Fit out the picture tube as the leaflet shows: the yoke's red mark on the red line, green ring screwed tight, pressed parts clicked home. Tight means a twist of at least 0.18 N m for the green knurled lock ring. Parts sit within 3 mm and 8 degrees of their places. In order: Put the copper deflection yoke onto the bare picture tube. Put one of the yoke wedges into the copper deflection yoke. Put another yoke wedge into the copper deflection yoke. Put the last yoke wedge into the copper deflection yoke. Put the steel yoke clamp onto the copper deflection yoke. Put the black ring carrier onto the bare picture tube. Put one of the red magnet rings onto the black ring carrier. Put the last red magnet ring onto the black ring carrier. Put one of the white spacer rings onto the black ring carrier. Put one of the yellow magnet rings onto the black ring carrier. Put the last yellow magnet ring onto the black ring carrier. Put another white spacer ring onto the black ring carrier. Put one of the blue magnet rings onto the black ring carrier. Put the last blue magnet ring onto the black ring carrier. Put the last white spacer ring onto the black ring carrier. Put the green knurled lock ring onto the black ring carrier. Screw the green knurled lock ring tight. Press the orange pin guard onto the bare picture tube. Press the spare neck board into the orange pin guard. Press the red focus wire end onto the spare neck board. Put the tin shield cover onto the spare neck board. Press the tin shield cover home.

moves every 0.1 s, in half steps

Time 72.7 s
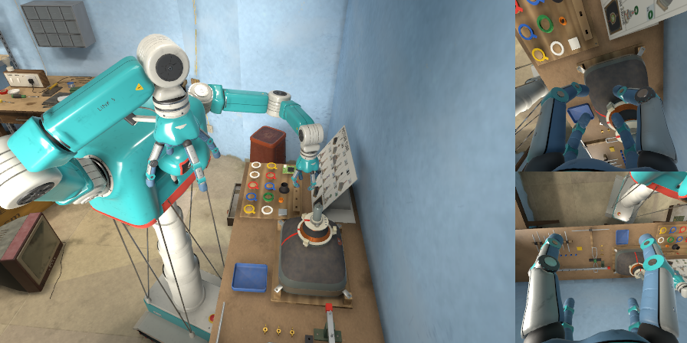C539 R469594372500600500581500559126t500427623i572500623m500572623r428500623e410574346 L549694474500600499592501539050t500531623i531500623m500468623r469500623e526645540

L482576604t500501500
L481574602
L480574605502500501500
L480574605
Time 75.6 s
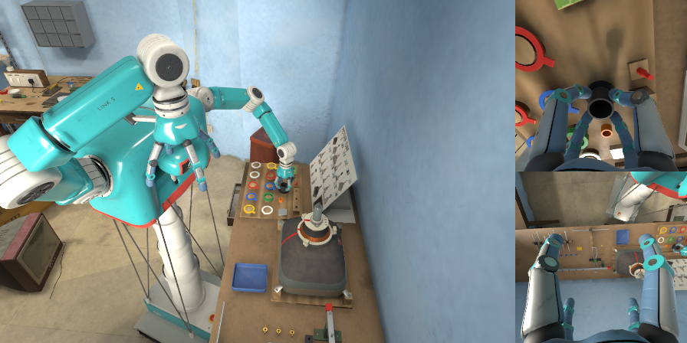C539 R469594372500600500581500559126t500427623i572500623m500572623r428500623e410574346 L537758540499600500592501539035t500524624i527500623m500476624r473500623e497661582

Li495500500r505500500
Lt500499500i497500500m500502500r503500500
Lt500491496i488500495m500514494r512500495
Lt500482491i477500488m500526486r523500488
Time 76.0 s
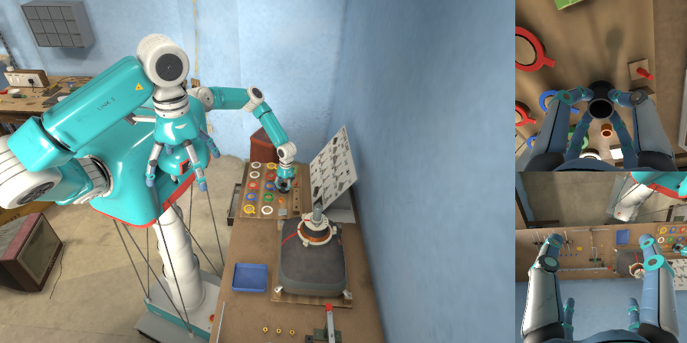C539 R469594372500600500581500559126t500427623i572500623m500572623r428500623e410574346 L537758540499600500592501539031t500522623i522500623m500478623r478500623e497660582

Lt500482490i477500487m500526485r523500487
Lt500484492i480500490m500523488r520500490
Lt500484492i480500490m500524488r520500490
Lt500482490i477500487m500527485r523500487
Lt500481490i476500487m500527484r524500487
L500490500
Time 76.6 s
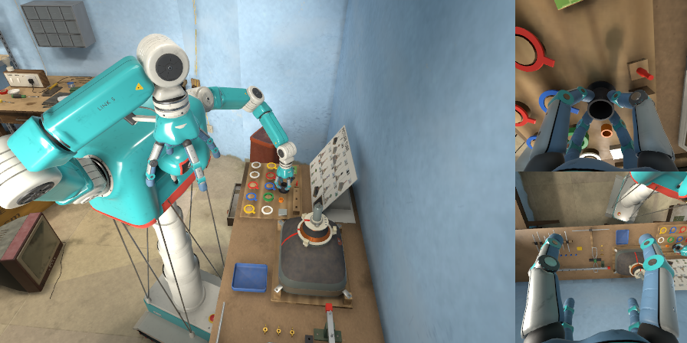C539 R469594372500600500581500559126t500427623i572500623m500572623r428500623e410574346 L537758540499600500592501539029t500521623i521500622m500478623r479500622e497660582

L500468500m500528484
L500440494
L503416479
L507404457
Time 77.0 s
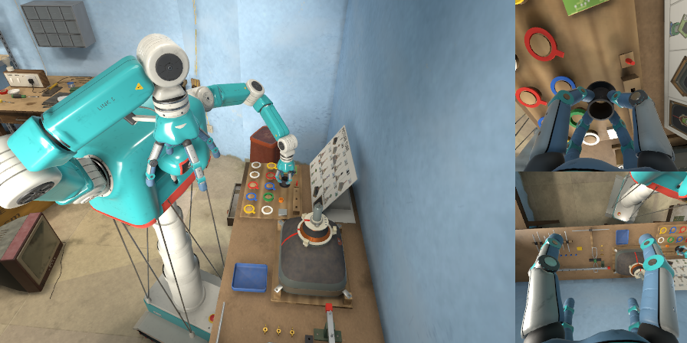C539 R469594372500600500581500559126t500427623i572500623m500572623r428500623e410574346 L538744537499600500592500539029t500521623i521500622m500478622r479500622e498654584

L512404429
L515412409
L517414400
L518416402
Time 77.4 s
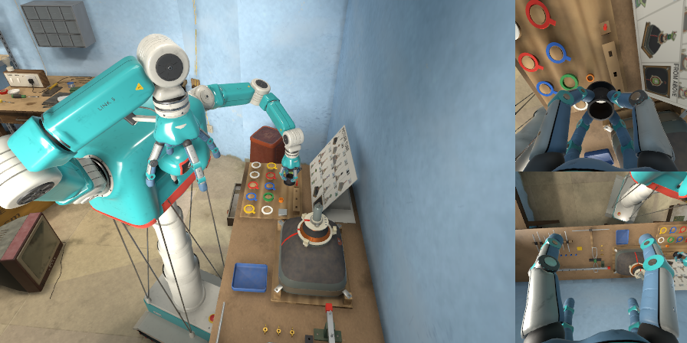C539 R469594372500600500581500559126t500427623i572500623m500572623r428500623e410574346 L541724517499600500592501539029t500521623i521500622m500478622r479500622e505650578

L516414403
L516414403e551490435
L516414405
L516414403
